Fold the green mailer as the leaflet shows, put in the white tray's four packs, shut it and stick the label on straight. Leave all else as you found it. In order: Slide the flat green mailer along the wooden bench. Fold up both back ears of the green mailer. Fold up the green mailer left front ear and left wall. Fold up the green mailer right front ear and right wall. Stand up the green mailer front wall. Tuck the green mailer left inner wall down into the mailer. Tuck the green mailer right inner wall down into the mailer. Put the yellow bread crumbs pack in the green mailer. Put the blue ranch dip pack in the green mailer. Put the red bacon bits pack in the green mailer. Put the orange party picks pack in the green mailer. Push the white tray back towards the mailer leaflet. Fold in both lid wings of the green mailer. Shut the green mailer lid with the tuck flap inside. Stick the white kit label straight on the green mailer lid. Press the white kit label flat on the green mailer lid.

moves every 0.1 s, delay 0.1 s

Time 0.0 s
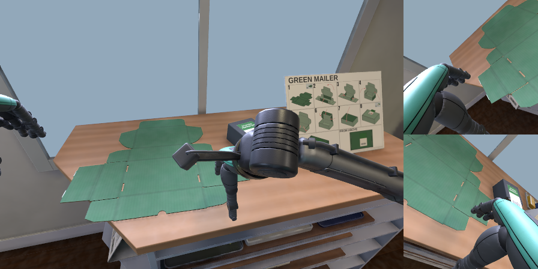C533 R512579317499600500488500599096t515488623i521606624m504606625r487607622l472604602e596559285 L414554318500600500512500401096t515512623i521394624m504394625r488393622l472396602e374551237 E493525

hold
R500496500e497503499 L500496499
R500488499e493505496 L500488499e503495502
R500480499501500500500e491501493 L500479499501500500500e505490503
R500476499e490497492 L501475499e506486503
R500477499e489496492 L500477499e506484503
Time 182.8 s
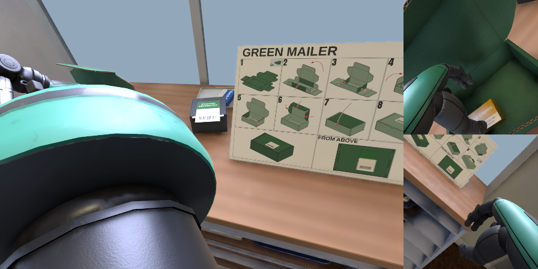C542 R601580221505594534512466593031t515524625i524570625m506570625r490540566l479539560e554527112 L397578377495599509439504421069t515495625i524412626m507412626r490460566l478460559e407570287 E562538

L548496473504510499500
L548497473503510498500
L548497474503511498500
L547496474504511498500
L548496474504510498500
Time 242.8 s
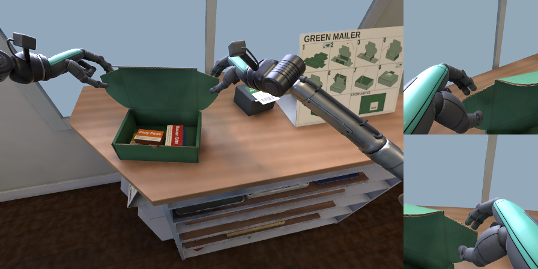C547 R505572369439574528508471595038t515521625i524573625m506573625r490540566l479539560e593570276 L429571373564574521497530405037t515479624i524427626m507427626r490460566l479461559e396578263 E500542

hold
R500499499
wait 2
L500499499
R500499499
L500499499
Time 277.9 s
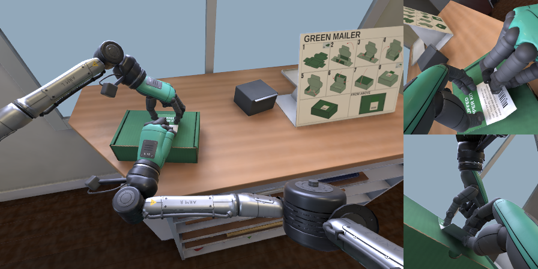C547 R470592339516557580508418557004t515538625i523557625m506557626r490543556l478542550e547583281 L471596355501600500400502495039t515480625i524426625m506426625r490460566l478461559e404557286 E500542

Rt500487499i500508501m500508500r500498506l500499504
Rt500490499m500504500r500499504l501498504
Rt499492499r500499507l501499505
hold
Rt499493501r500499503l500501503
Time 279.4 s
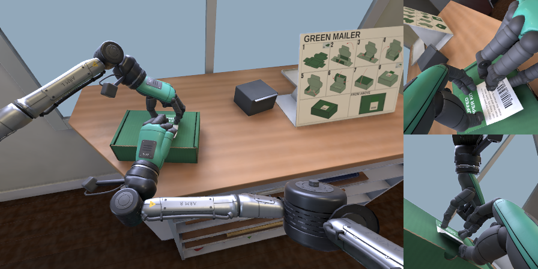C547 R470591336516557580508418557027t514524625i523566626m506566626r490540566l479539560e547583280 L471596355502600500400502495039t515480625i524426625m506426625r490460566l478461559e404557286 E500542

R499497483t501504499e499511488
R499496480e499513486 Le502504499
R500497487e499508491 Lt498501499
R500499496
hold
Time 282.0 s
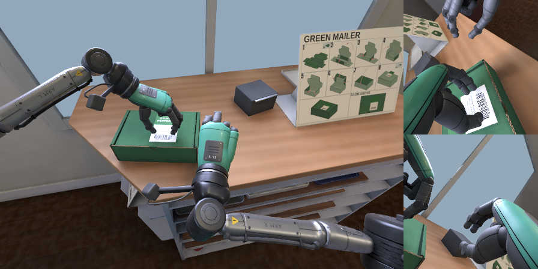C547 R505581329516557580508418557023t515528624i523566626m506566626r490540566l479539560e580589267 L470595341502600501400502495040t515481624i524426625m506426625r490460566l478461559e395558278 E500542

L497496501
L491480501
L479473503
L464476506
L454481508
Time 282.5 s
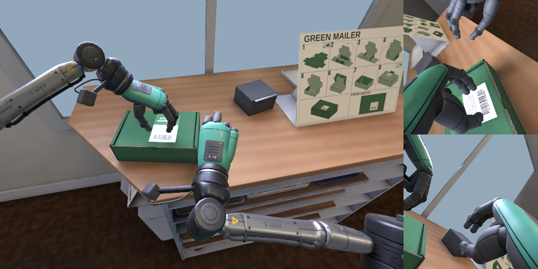C547 R505581329516557580509418557023t515528624i523566626m506566626r490540566l479539560e580589267 L464588342502600501400502495040t515481624i524426625m506426625r490460566l478461559e391555276 E500542

L452483508
L452483508
L452482508500500501500
L463487506
L482494503
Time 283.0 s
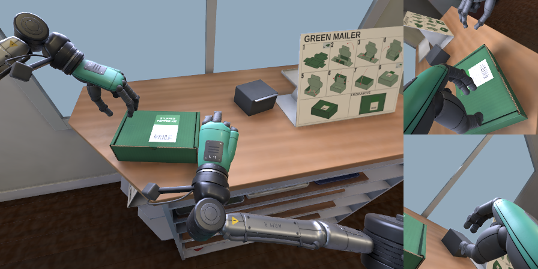C547 R505581329516557580508418557023t515528624i523566626m506566626r490540566l479539560e580589267 L440580346502600501400502495040t515481624i524426625m506426625r490460566l478461559e387550272 E500542

L496499501
hold
hold
hold
R516495488t500497500i500503500m500503500 L520508507
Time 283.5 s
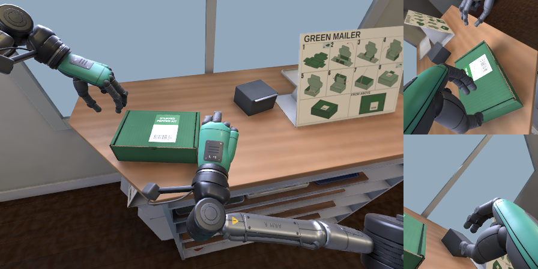C547 R505581329516557580509418557023t515528624i523566626m506566626r490540566l479539560e580589267 L435578347502600500400502495040t515481624i524426625m506426625r490460566l478461559e386549272 E500542

R533490477t500492500i500509500m500508500 L541515515
R540489474t500487500i500513500m500513500 L551518517
R537490477t500489500i500511500m500511500e536485483 L550517518500500500500
R522494486 L548518518
R506498495 L545518517
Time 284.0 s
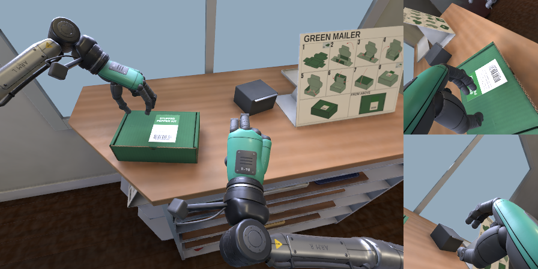C547 R521577318516557580509418557049t515515624i523579626m506579626r490540566l479539560e596583258 L457587355501600500400501495040t515481624i524426625m506426625r490460566l478461559e400554284 E500542

L535519513
L524518509
L512517504
L504515500
hold
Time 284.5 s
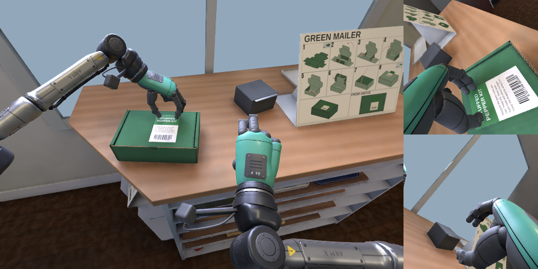C547 R521577317516557580509418557052t515514624i523580626m506580626r490540566l479539560e597583258 L471596360501600500400501495040t515481624i524426625m506426625r490460566l478461559e408556289 E500542

L499505499
L499498500t502499501
L499492496
L499491481
L498497468
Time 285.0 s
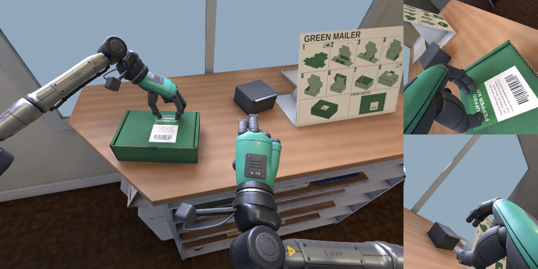C547 R521577317516557580509418557052t515514624i523580626m506580626r490540566l479539560e597583258 L471594358501600500400501495039t515481625i524426625m506426625r490460566l478461559e405556286 E500542

L498506476
L499513491
L501510500
L500505501t499500500
L500498500
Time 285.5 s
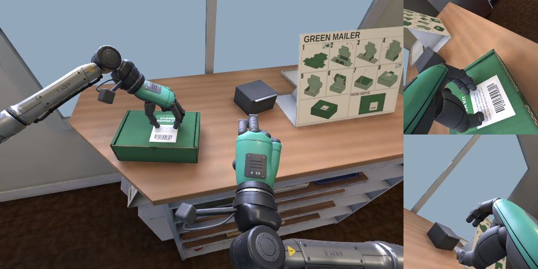C547 R521577318516557580509418557052t515514624i523580626m506580626r490540566l479539560e597583258 L471597350501600501400501495040t516481625i524426625m506426625r490460566l478461559e401558283 E500542

L499491497
L499490482
L499496468
L499507475
L500514491
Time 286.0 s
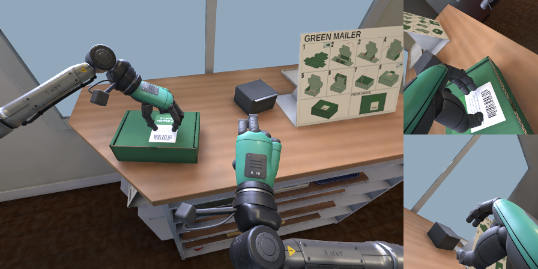C547 R521577318516557580509418557052t515514624i523580626m506580626r490540566l479539560e597583258 L470594341501600501400501495040t515481625i524426625m506426625r490460566l478461559e395558278 E500542

L500511500
hold
L500505501
hold
Lt499499500
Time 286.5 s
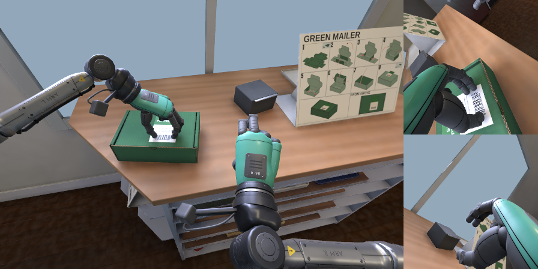C547 R521577318516557580509418557052t515514624i523580626m506580626r490540566l479539560e597583258 L470597341501600501400501495040t515481625i524426625m506426625r490460566l478461559e395559278 E500542

hold
R500500502
R500501502 Lt499499500
Lt499498500
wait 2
L492488501t499504500i500494500m500495500
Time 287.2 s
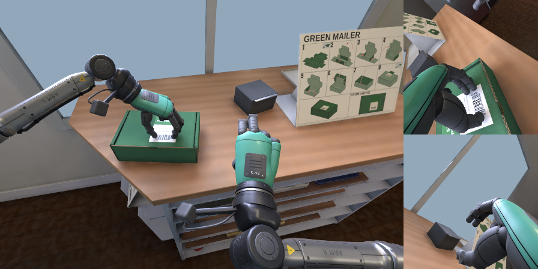C547 R521577318516557580509418557052t515514624i523580626m506580626r490540566l479539560e597583258 L470597341501600500400501495040t515481625i524426625m506426625r490460566l478461559e395559278 E500542

L481472501t499506499i500493500m500494500
L467469501t500506500
L455478499
L449483499
L448483500
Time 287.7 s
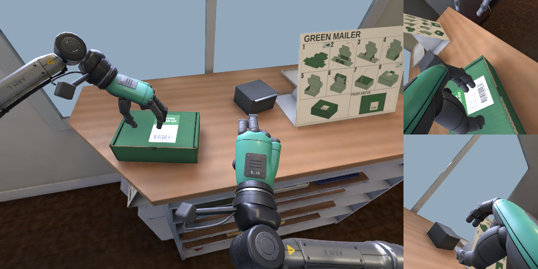C547 R521577318516557580509418557052t515514624i523580626m506580626r490540566l479539560e597583258 L454585341502600501400502495052t515487624i524420625m506420625r490460566l478461559e387553272 E500542

L449483501
L450484501
L449484500
L452484500500500501500
L471490500
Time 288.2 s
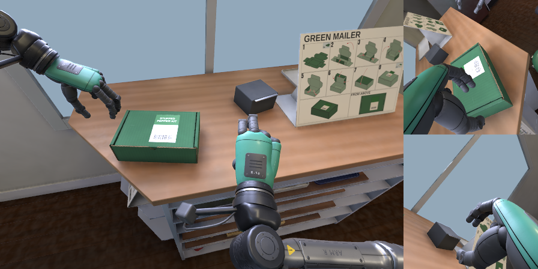C547 R521577318516557580509418557052t515514624i523580626m506580626r490540566l479539560e597583258 L426576341503600500400503495052t515487624i524420625m506420625r490460566l478461559e380547265 E500542

L491497500
hold
hold
hold
hold
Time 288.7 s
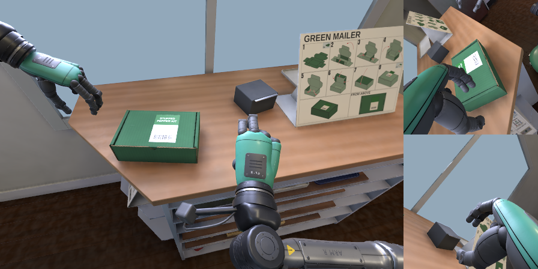C547 R521577318516557580509418557052t515514624i523580626m506580626r490540566l479539560e597583258 L421575341502600500400502495052t515487624i524420625m506420625r490460566l478461559e380546265 E500542

hold
L501500501
hold
hold
hold
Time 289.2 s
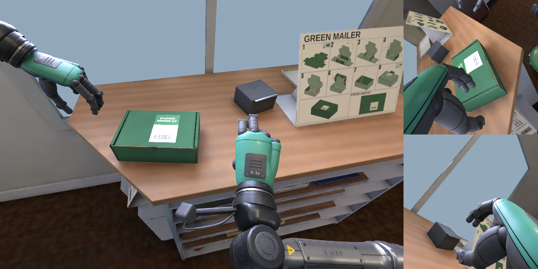C547 R521577318516557580509418557052t515514624i523580626m506580626r490540566l479539560e597583258 L422575341502600500400502495052t515487624i524420625m506420625r490460566l478461559e380546265 E500542

hold
hold
hold
hold
hold
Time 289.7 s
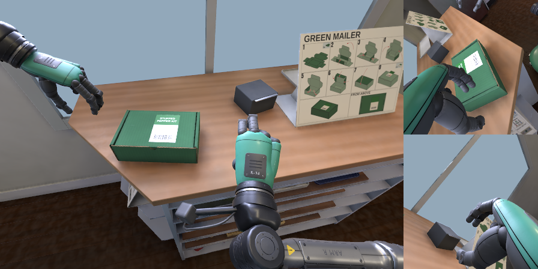C547 R521577318516557580509418557052t515514624i523580626m506580626r490540566l479539560e597583258 L422575341502600500400502495052t515487624i524420625m506420625r490460566l478461559e380546265 E500542

hold
hold
hold
hold
hold
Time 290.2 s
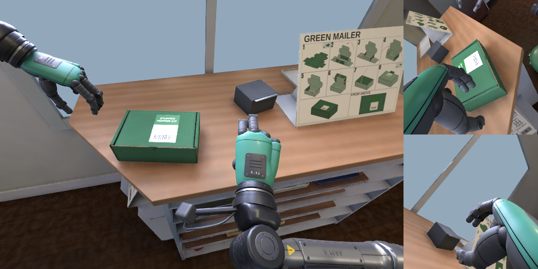C547 R521577318516557580509418557052t515514624i523580626m506580626r490540566l479539560e597583258 L422575341502600500400502495052t515487624i524420625m506420625r490460566l478461559e380546265 E500542

done
